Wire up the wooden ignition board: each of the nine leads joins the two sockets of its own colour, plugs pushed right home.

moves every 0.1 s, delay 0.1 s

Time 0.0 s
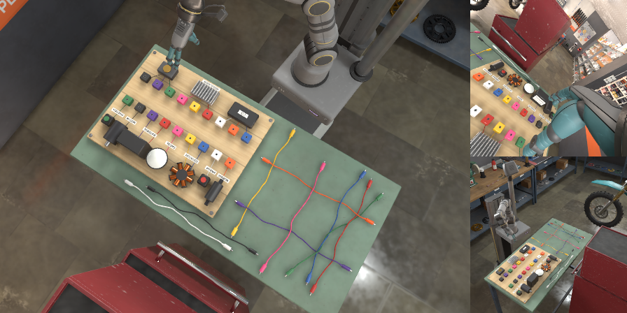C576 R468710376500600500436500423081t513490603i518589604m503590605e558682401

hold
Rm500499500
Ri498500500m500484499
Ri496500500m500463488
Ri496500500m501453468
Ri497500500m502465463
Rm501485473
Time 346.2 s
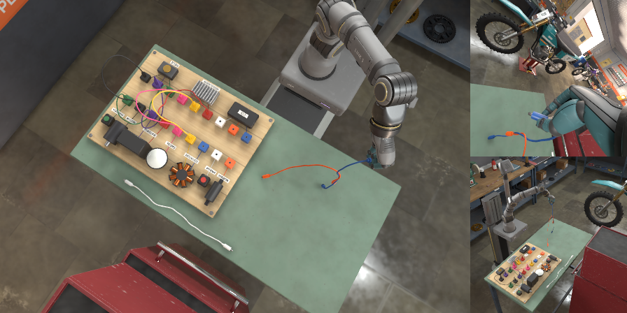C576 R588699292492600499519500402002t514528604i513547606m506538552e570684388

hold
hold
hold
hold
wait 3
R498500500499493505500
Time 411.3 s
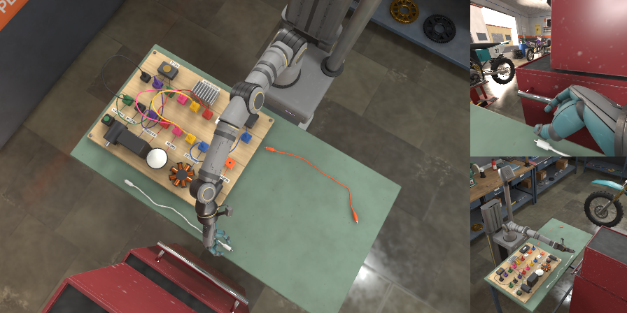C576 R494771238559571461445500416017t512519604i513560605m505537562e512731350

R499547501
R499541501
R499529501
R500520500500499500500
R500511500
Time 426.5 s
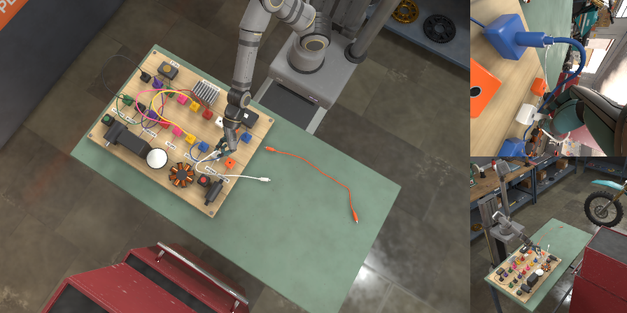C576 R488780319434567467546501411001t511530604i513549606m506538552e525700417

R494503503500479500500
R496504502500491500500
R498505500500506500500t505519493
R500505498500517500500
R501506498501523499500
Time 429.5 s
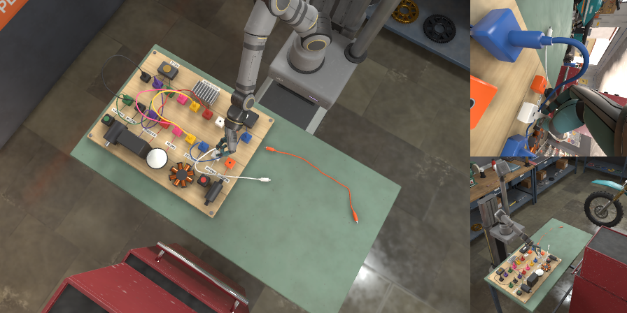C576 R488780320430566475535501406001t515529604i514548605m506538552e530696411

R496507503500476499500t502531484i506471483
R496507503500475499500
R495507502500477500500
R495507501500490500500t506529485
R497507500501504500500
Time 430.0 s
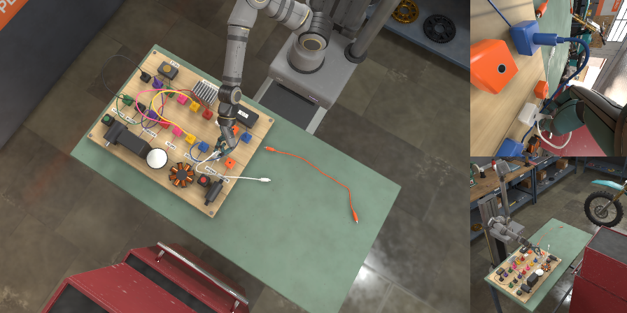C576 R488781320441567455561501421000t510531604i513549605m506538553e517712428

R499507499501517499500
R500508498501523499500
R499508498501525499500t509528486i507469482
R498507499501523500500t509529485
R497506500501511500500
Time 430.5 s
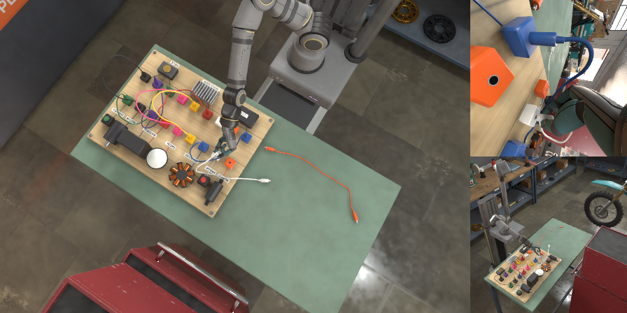C576 R488782319435567464548500412000t507532603i513549605m506538553e523703419

R496506502501496500500
R495507503501484500500
R494506504501479500500
R494504504501483500500
R494501502t511528486
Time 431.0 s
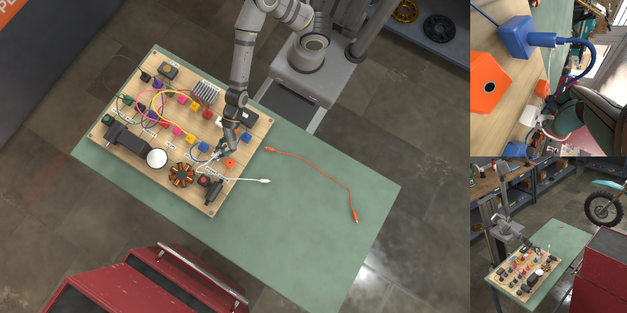C576 R488782319435566463550501414000t505532603i513549605m506538553e522704420

R495500501t509520492i504477489m500500501
R496500500t508507498i502490496m500500504
R496500501t506492501i499506499m500499505
Rt506489501i499509499m500499507
R498501500t505489501i499509500
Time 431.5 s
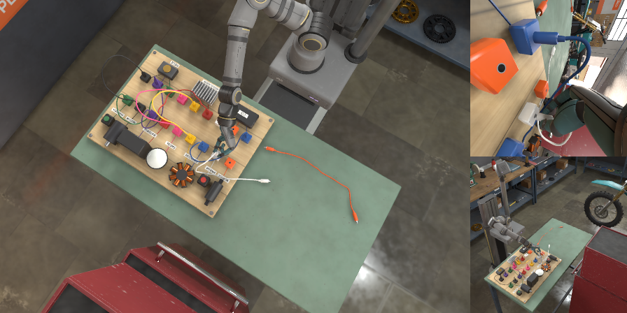C576 R487781320439567457558501418002t509529603i514551605m506538557e518710426

Rt501494501m500499503
Rt500498500i500501500m499500502
R500499500t499499500i500501500
R503496502
R506492505
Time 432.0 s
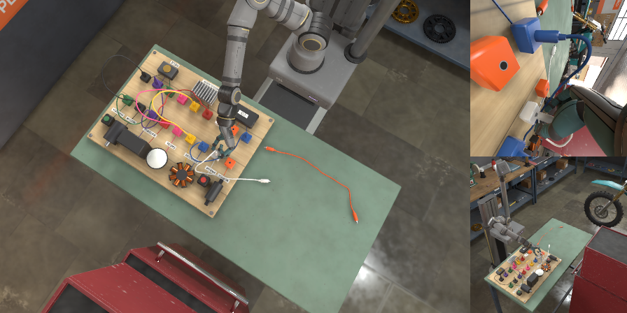C576 R487781320439567458558501418015t513520604i513559605m505537562e518710426

R510488508
R513484509
R516481511
R517480512
R514484510
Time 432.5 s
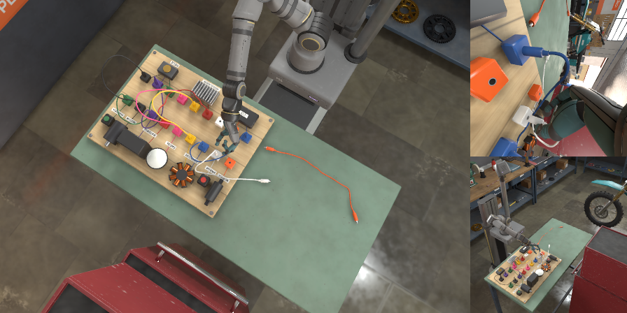C576 R492776323439567458558501418016t513519604i513559605m505537562e522705429

R509490506
R504495503
hold
hold
hold
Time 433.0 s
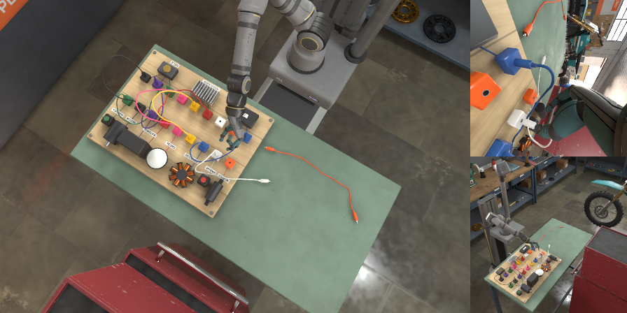C576 R495772325439567458558501418016t513519604i513559605m505537562e526702432

hold
R493506494i500499500
R486512489t500506499i500496499m500500499
R482516486t500502500i500499500m501500500
R483516487t500503500i500498500
R486514489t501509498i501491498m500500498
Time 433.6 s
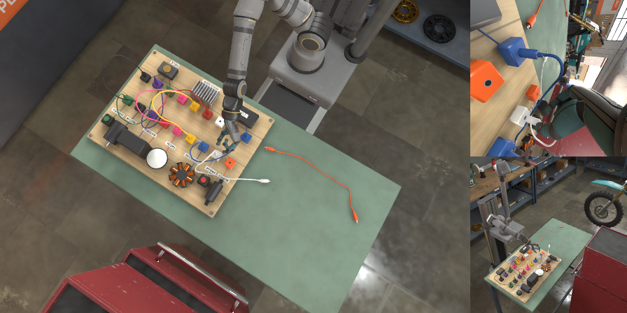C576 R491776322439567458558501418012t513522604i513558605m505537562e523705429

R488511491t500501500i500501500m499500500
R492508494t500507498i500495499m500500499
Rt499495501i499504501m500500501
Ri499502501
Rt500496501i500502501
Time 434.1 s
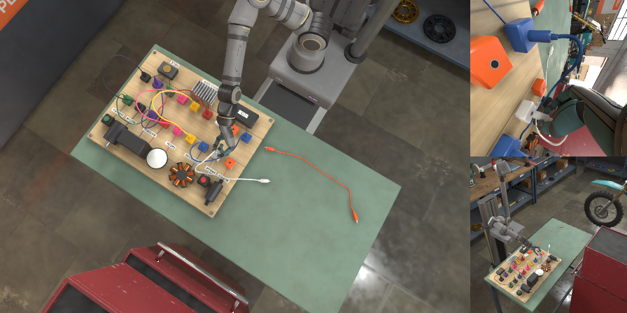C576 R487779320439567458558501418007t513526604i513555604m505537561e519709426

R499499500t500503500i500498500
Rt500502500i500499500
Rt500502500i500498500
Rt501508498i501492498m500500499
Rt501500500i500499500m500500501
Rt501506498i501494498m500500499
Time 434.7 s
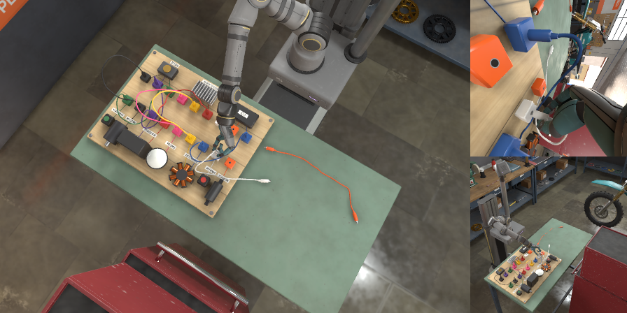C576 R487779320439567458558501418003t513528603i513551604m505537561e519709426

Rt501511496i502489496m500500497
Rt501513496i502488496m500500497
Rt501513496i502488496m500500497
Rm500500497
hold
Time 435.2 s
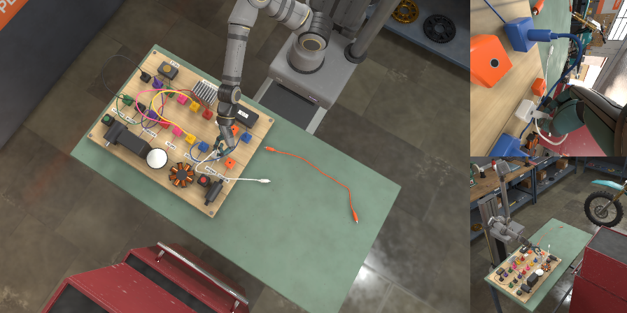C576 R487779320439567458558501418001t513530603i514550604m505537558e519709426

Rt501509497i501491497m500500497
Rt501506498i500493498
Rt500504499i499495499m500500498
Rt500502499i499497499m500500498
Rt500501500i500498499
Rt501500500i500499500m500500501
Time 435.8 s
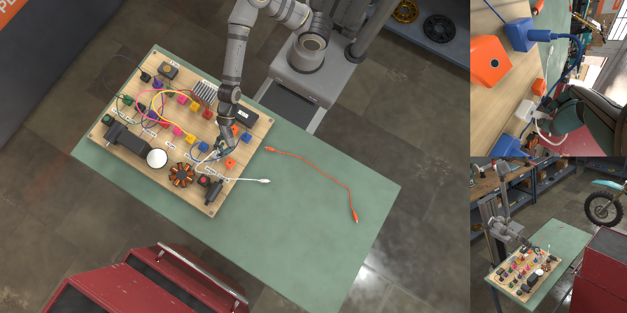C576 R487779320439567458558501418002t513529603i513551605m505537554e519709426

Rt501499500i500501500m500500503
R501500500t500501500i500499500m500500504
Rt501506499i501495499
Rt501512496i502488496m500500501
Rt502518493i503483493m500500498
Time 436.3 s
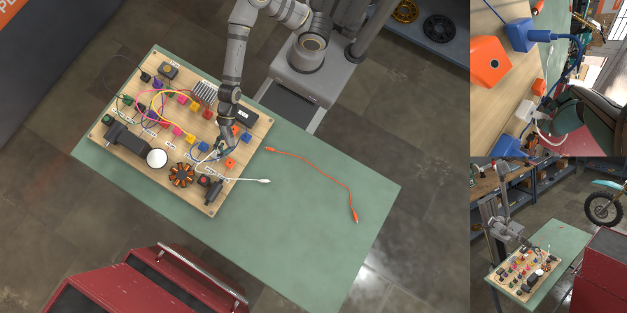C576 R487779320439567458558501418003t513529604i513551605m505537557e519709426

hold
R500498500i503483493m500500498
R500496500m500500498
R500494500
R500491500m500501498
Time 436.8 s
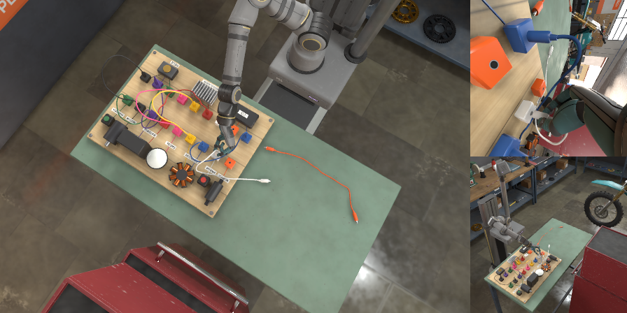C576 R487779320439567458558501418000t514530603i515550605m506537555e519709426

R500489500
R500488500
R499490500
R499493500
hold
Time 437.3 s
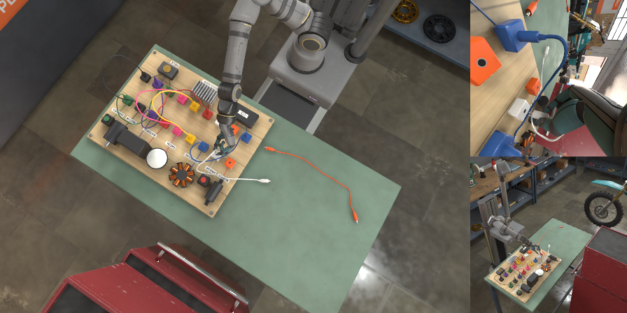C576 R487775320439567458558501418001t514530603i515550605m506538553e520707427

hold
hold
hold
R501502498498508500500
R501503497496515500500
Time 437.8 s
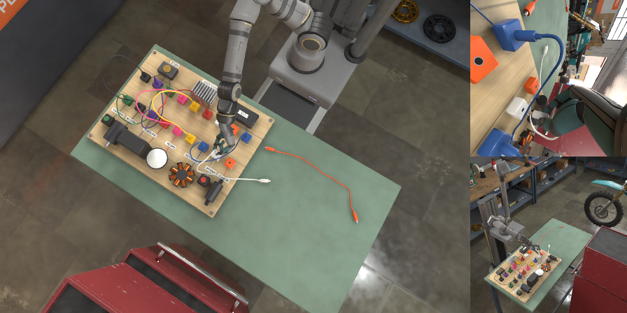C576 R487774320439567458558501418001t514531603i515550605m506538553e521707427

R502504497495521501500
R501503497495524502500
R499501498494525502500
R498500498494524502500
R498499499496518502500
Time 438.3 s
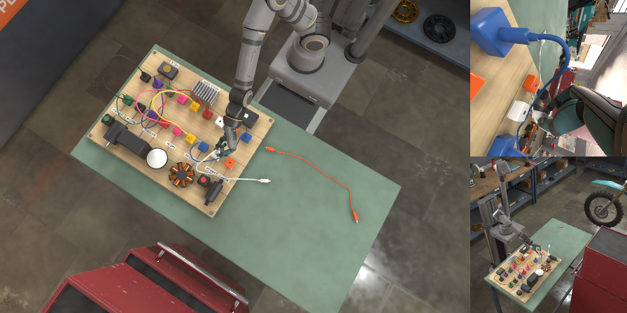C576 R487776319429564471536497407001t514531603i515550605m506538553e531694413

hold
hold
Rt503516494
hold
hold
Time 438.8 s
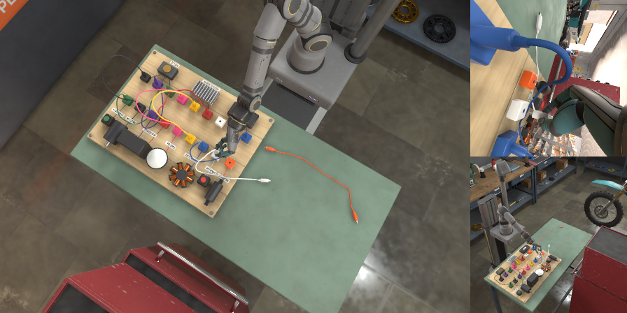C576 R487776319424562480521494402001t514530603i515550605m506538553e537691405

hold
hold
hold
hold
hold
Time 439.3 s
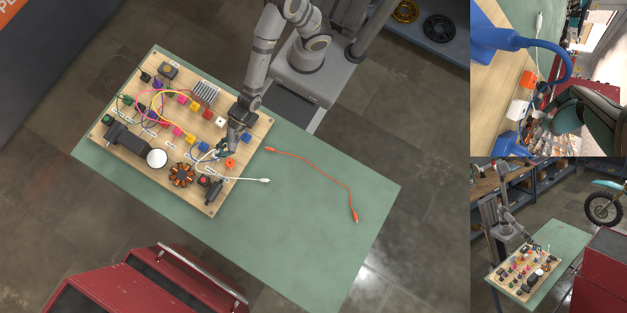C576 R487776319424562480521494402001t515530603i515550605m506538553e537691405

hold
hold
R499502501494500505500e487508507
R499503502489501509500
R499505503488501509500
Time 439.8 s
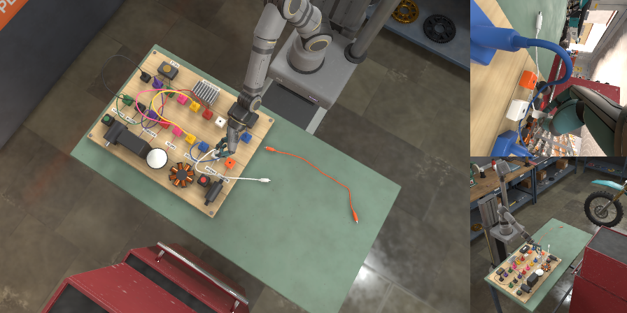C576 R487776319424561479521493402001t515530603i515550605m506538553e536691406

R500505502
R500506500
R500506500
R500506500
R500505501500499500500
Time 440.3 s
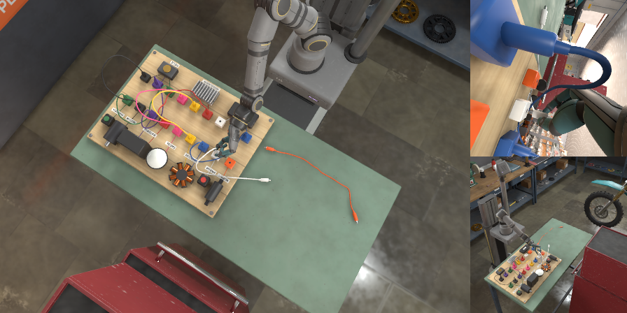C576 R487778319419552474521485403001t515530603i515550605m506538553e530696407

R499505502500492500500
R499505502500484499500
R498506503500478499500
R497506503501475499500
R497506503501474500500
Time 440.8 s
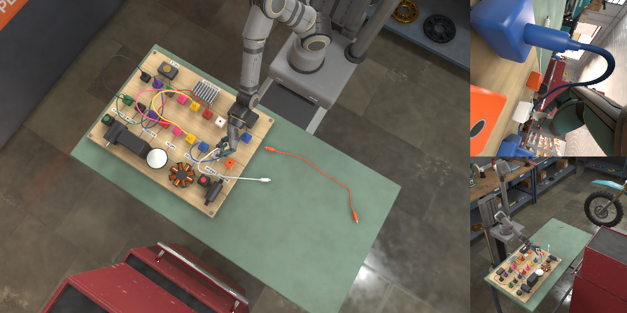C576 R487779319423552464533484407001t513531603i515550605m506538553e526699412

R497504503500474500500t502517493
R495502503500477501500e473552549
R492500504500480501500e483538533
R491502503500490502500e487537525
R497504501501498500500e489542525
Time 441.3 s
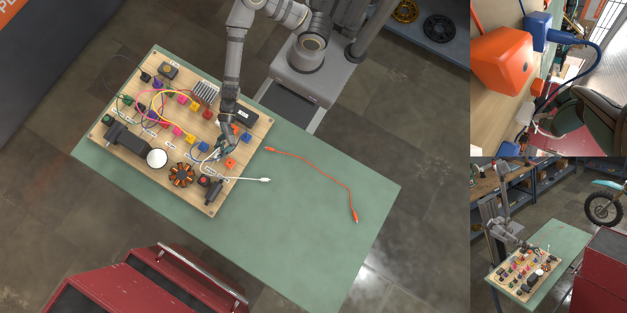C576 R487780319439552440562484423000t511531603i515550605m506538553e516715430

R507504499501504498500e496513507
R506501499501511499500e510470480
R503500499501518500500
R497500500501525501500
R495500500500528501500
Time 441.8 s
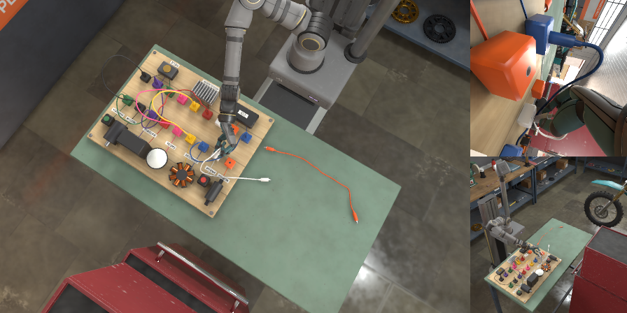C576 R488781319437553443558484420000t510531603i515550605m506538553e516714429

R496499501500528501500
R498499500500527501500e521478461
R500500500501521501500e511489476
R500501501501507501500
R499501502501495500500
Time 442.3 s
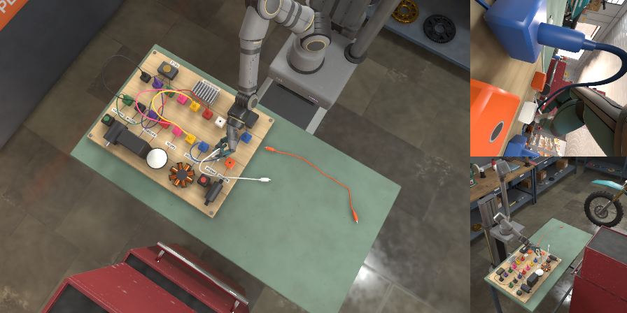C576 R486781320421552468527484405000t510531603i515550605m506538553e525701411

R498501502501491500500
hold
hold
hold
hold
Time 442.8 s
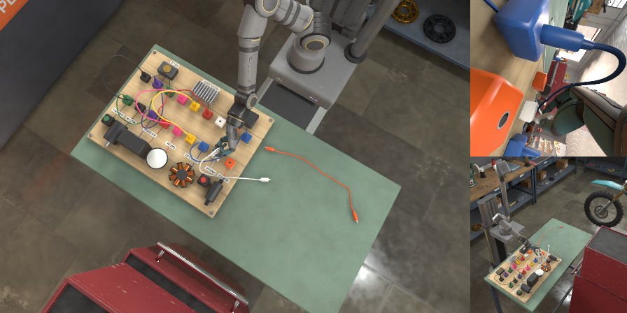C576 R486781320422552465532485406000t510531603i515549604m506538553e523702415

hold
hold
hold
hold
hold
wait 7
